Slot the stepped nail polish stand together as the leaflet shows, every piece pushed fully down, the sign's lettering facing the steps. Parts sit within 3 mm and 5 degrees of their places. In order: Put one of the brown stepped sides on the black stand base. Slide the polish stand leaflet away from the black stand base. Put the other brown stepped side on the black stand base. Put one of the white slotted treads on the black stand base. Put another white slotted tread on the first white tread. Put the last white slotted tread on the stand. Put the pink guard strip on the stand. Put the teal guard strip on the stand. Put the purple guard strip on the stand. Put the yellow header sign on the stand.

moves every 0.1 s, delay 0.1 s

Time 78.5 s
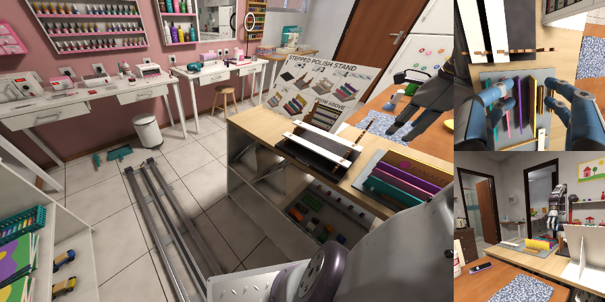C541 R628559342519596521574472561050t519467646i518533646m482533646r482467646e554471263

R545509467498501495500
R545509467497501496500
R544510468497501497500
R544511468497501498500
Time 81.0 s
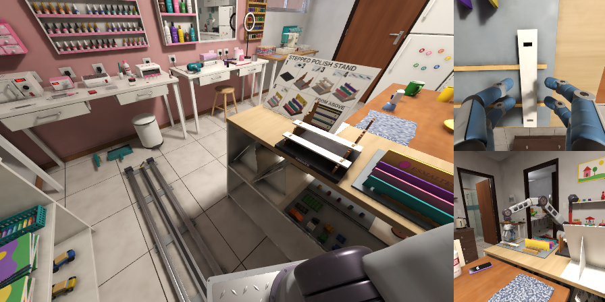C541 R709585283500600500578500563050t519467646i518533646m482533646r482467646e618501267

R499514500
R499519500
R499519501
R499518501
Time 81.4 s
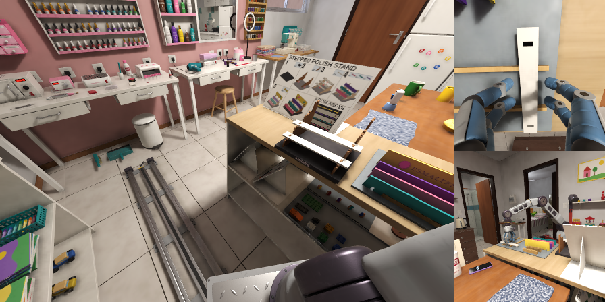C541 R709590283500600500578500563050t519467646i518533646m482533646r482467646e619501267

R500513500
R500507500
hold
R500500500
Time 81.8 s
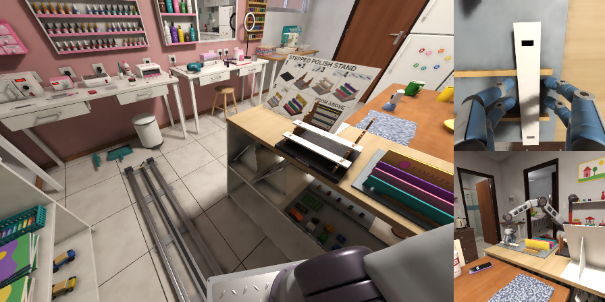C541 R709596283500600500578500563050t519467646i518533646m482533646r482467646e620503267

hold
Rt500501500i500499500m500498500r500502500
Rt500505500i500495500m500495500r500505500
Rt500508500i500492500m500492500r500508500
Rt500511500i500489500m500489500r500510500
Rt500502500i500499500m500498500r500501500
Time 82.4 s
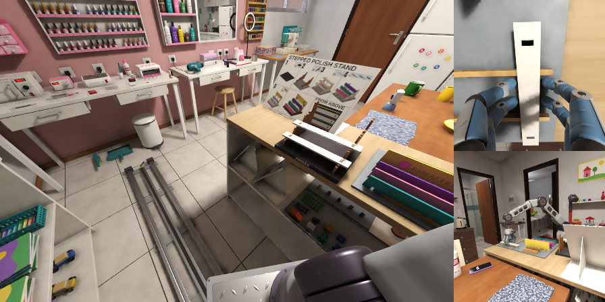C541 R709596283500600500578500563038t519473646i518528646m482528647r482472646e620503267

Rt500509497i500487496m500486496r500514496
Rt500521491i500470487m500470487r500530487
Rt500532484i500456475m500456475r500545475
Rt500532484i500456475m500456474r500545474
hold
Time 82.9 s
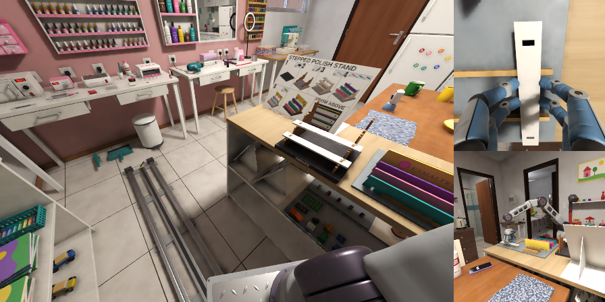C541 R709596283500600500578500563029t519478645i518523645m482523645r482478645e620503267

Rr500543475
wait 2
R500491500500500499500
R499481501
R495469505500500497500
R489462510501500495500
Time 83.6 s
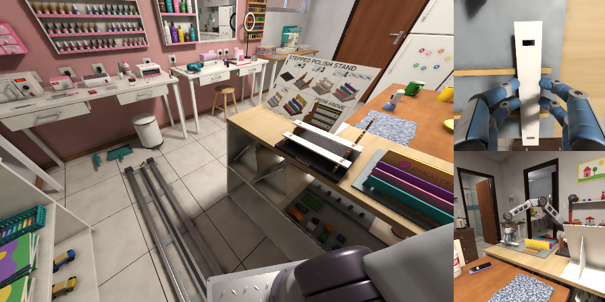C541 R709592283501600500578499563029t519478645i518523645m482523645r482478645e619501267

R479458516502500492500
R472461523502500491500
R466466529503499491500
R463472532504499492500
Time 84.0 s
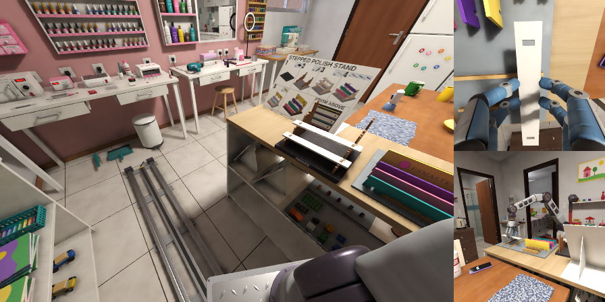C541 R701576289511599502577490563029t519478645i518523645m482523645r482478645e605490268

R460476533504499492500
R459480534505500492500
R459483535505500493500
R459486536505499494500
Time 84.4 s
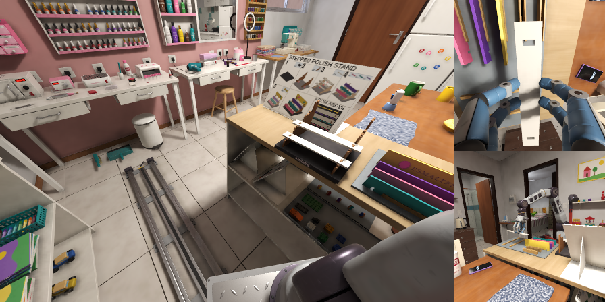C541 R686566303523597508575477563029t519478645i518523645m482523645r482478645e585479268

R458489536505499496500
R458490536505499498500
R458491536504499501500
R458492537504499502500
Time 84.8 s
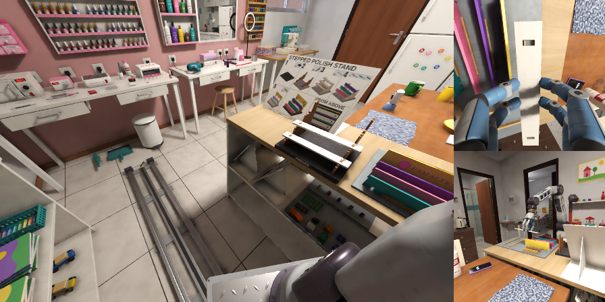C541 R668561318530594515572468561029t519478645i518523645m482523645r482478645e570474267

R459493537503499503500
R459494537503498504500
R458495537502498505500
R458496537501499505500
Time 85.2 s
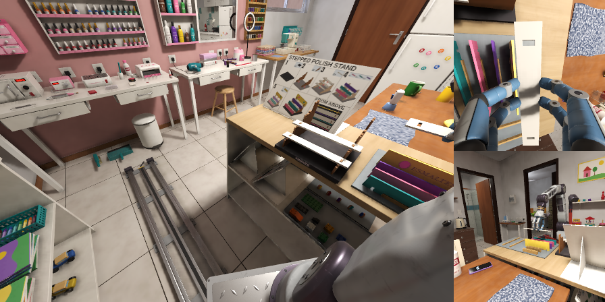C541 R651557334526595519572468561029t519478645i518523645m482523645r482478645e562472267

R459496537499499506500
R459496537498499508500
R459498538496499509500
R459500539495499508500
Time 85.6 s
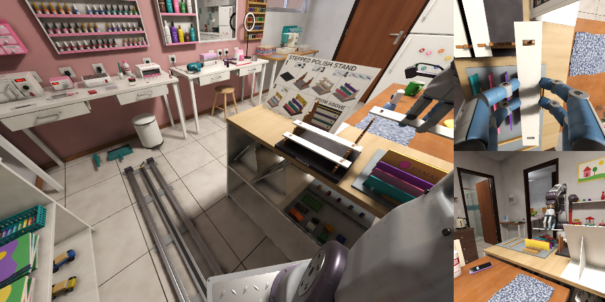C541 R633556349518597518574474562029t519478645i518523645m482523645r482478645e560473270

R459501539494499507500
R459502538494500507500
R459505538493500507500
R460509537493500506500
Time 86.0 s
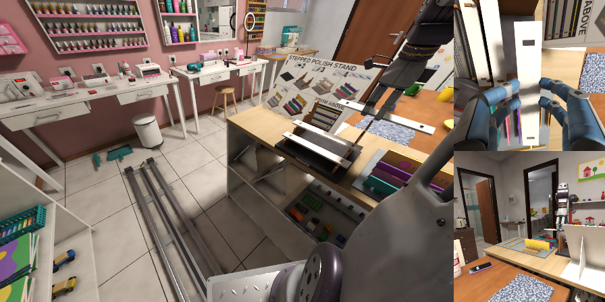C541 R615556365508599510575487564029t519478645i518523645m482523645r482478645e561475280

R465515532494500504500
R473518525496500503500
R483519516497500502500
R492517508
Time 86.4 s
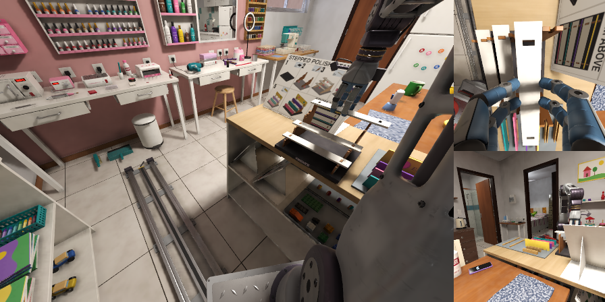C541 R601562378502600501576498565029t519478645i518523645m482523645r482478645e562479292

R497513502500500501500
R499510500
R500505500
hold
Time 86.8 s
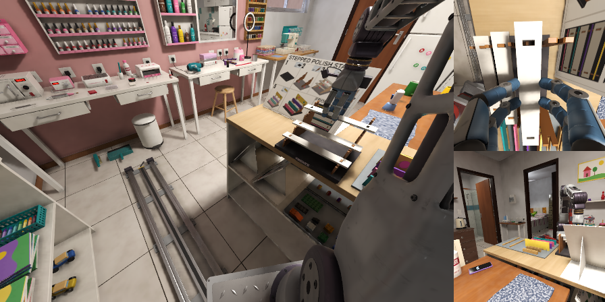C541 R598568380500600500576500565029t519478645i518523645m482523645r482478645e563480296

hold
R501501501500499500500
R502503501
R502504501
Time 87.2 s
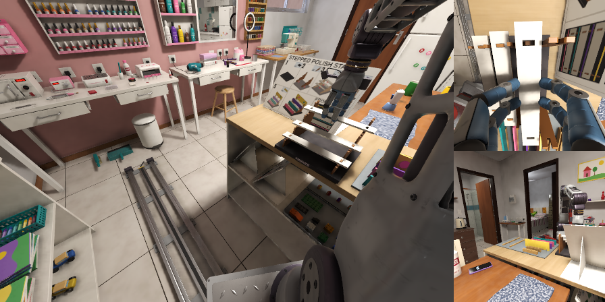C541 R598568380500600500575500566029t519478645i518523645m482523645r482478645e563481296

R500503500
hold
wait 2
R500501500
R500502500
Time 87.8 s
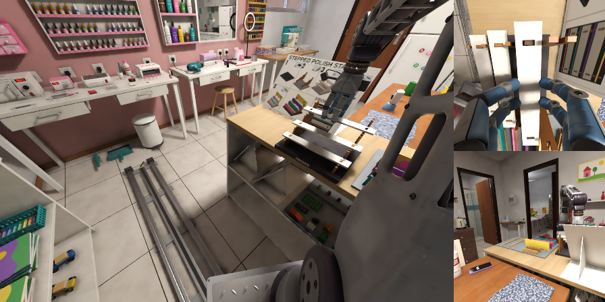C541 R599569380500600500575500566029t519478645i518523645m482523645r482478645e563481296

R500503500
R500503500
hold
hold
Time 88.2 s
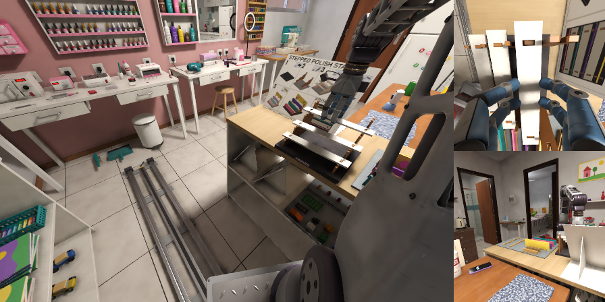C541 R599570380500600500575500566029t519478645i518523645m482523645r482478645e563481297

R500501500
hold
R500500500
R500497500
R500495500
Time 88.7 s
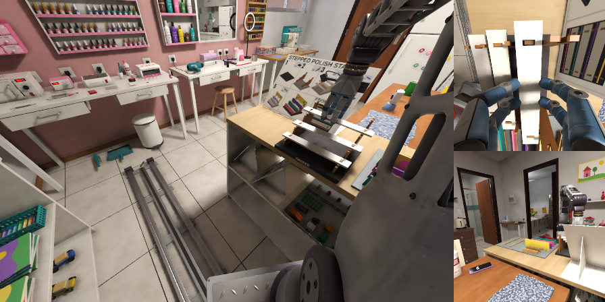C541 R599570380500600500575500566029t519478645i518523645m482523645r482478645e563481296

R499494500498500499500
R498494500497500498500
hold
Rt500530486m500456474
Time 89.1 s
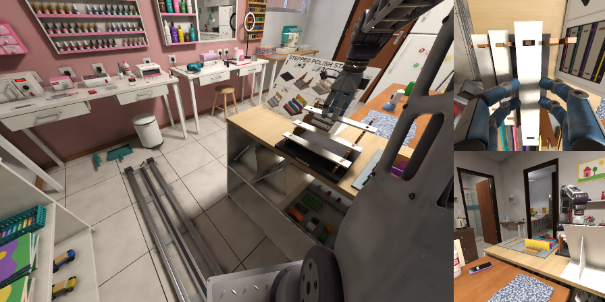C541 R598568380502600498575500566029t519478645i518523645m482523645r482478645e563481297

hold
hold
R501502500501500501500
R502503501
R502503501501500501500
